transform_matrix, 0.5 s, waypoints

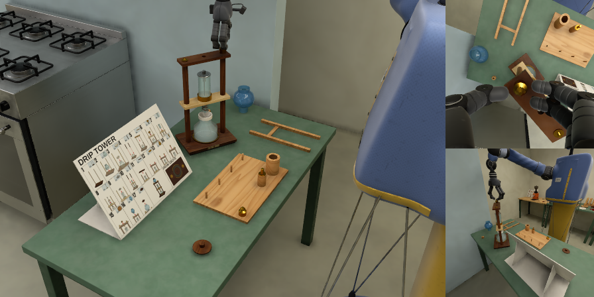R 809 -347 416, -1 0 -100, -24 97 0, 35, tips 0 -30 158, 15 28 160, -15 28 160. Base. Camera 11 1191 1136, 38 -73 -57, -89 -46 0
matrix: -0.970 -0.244 -0.007 0.809 -0.244 0.970 0.002 -0.347 0.007 0.004 -1.000 0.416; gripper: 0.035; thumb: 0.000 -0.030 0.158; index: 0.015 0.028 0.160; middle: -0.015 0.028 0.160
base: 0.000 0.000 0.000

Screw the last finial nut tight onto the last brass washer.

matrix: -0.936 -0.351 -0.011 0.783 -0.351 0.936 -0.004 -0.306 0.012 0.000 -1.000 0.440; gripper: 0.036
